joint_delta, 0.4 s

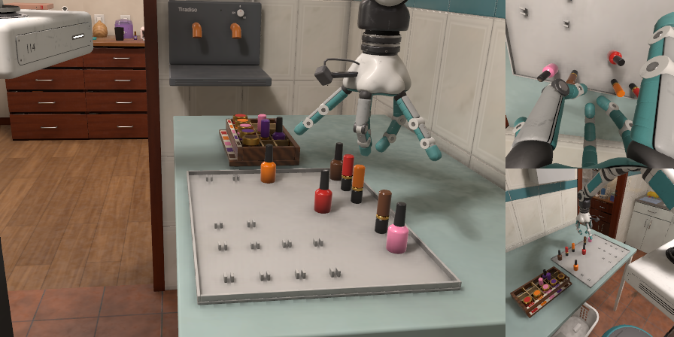R joints -2 51 79 1 50 -61, 696 24 145, 0 1 -100, 46 89 1, 24, tips 0 -20 146, 113 -37 129, 12 16 147, -12 16 147, -112 -37 129. Torso joints 858. Base. Camera 569 -847 394, -7 94 -33, 100 9 3

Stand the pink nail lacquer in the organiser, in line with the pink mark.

R571571388497540431501t500500500i499500500m501501500r499500500l500500500 B500500500
